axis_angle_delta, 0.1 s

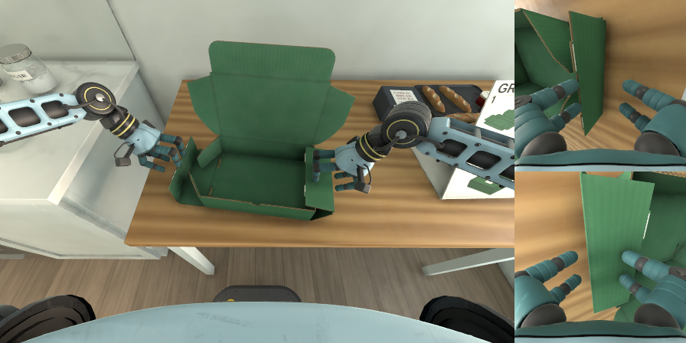R 406 -175 61, 6 38 -92, 14 91 39, 53, tips 19 -35 118, 19 34 117, -19 35 117, -19 -35 117. L 462 233 54, -7 -51 -86, 12 85 -51, 53, tips 19 35 118, 19 -34 117, -19 -34 117, -19 35 118. Base. Head 0 56. Camera 121 1 516, 56 0 -83, 0 -100 0

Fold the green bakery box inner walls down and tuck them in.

right position: 0.0 -0.1 -0.7; rotation: -0.99 0.13 0.00 1.1; gripper: 5.5; thumb: 0.0 0.0 0.0; index: 0.0 0.3 0.1; middle: 0.0 0.4 0.0; ring: 0.0 0.0 0.1
left position: -0.6 -4.9 2.1; rotation: -0.99 0.11 -0.01 2.7; gripper: 5.4; thumb: 0.0 0.0 -0.1; index: 0.0 -0.1 0.1; middle: 0.0 -0.2 0.1; ring: 0.0 0.0 0.0
base: 0.0 0.0 0.0
